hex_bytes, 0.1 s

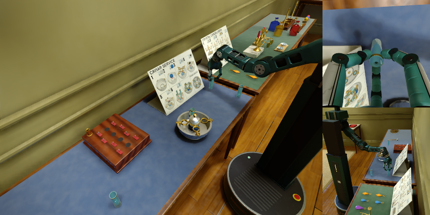R 336 693 1097, 0 100 1, 27 1 -96, 22, tips 0 -19 152, 17 10 152, -16 9 153. Base. Camera 788, -3 66 75, 100 4 0

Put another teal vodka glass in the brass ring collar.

7C08557A48008007E4F38800800800800800800800800800800800800
